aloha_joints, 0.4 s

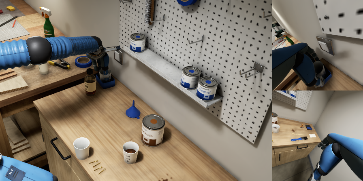R joints 147 3 42 117 88 40 -74, 600 4 305, 0 0 -100, 100 0 0, 154, tips 26 -17 196, 37 167 199, 7 168 200, -22 168 194. L joints 94 26 -60 55 44 -33 54, 563 1045 83, 16 6 -99, 34 -94 0, 86, tips 26 -19 198, 37 -131 200, 7 -131 200, -22 -132 194. Torso joints 378. Camera 891 -434 1096, -7 79 -60, 99 13 5
[1.635, 0.462, -1.054, 0.952, 0.766, -0.578, 0.942, 0.56, 0.026, -0.019, 0.198, 0.037, -0.131, 0.200, 0.007, -0.131, 0.200, -0.022, -0.132, 0.194, 2.562, 0.060, 0.727, 2.047, 1.537, 0.694, -1.290, 1.00, 0.026, -0.017, 0.196, 0.037, 0.167, 0.199, 0.007, 0.168, 0.200, -0.022, 0.168, 0.194, 0.378]

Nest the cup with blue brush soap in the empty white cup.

[1.783, 0.392, -1.106, 1.093, 0.742, -0.588, 0.876, 0.60, 0.026, -0.015, 0.198, 0.037, -0.134, 0.200, 0.007, -0.134, 0.200, -0.022, -0.135, 0.194, 2.562, 0.061, 0.727, 2.048, 1.537, 0.694, -1.290, 1.00, 0.026, -0.017, 0.196, 0.037, 0.167, 0.199, 0.007, 0.168, 0.200, -0.022, 0.168, 0.194, 0.378]
